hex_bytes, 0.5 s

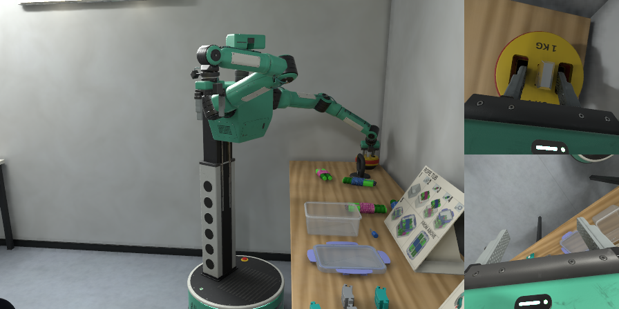R -79 177 1383, 0 100 0, 61 0 79, 110. L 892 608 2482, 8 86 51, 99 -1 -14, 48. Base. Camera 692, 0 23 97, 100 2 0

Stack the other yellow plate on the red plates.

8047FB8018008008000007F17F88208147F28086FB800800800
